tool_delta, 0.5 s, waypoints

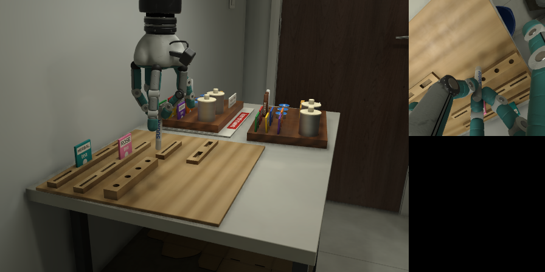R -85 202 734, -3 100 -1, -94 -2 34, 8, tips 0 -10 146, 89 -29 145, 7 10 146, -7 11 147, -89 -29 145. Base. Camera 1174, 0 33 95, 100 -1 0

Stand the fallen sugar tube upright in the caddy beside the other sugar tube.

R487498481502497500492t500507496i500500500m495495496r505494496l500500500 B500500500
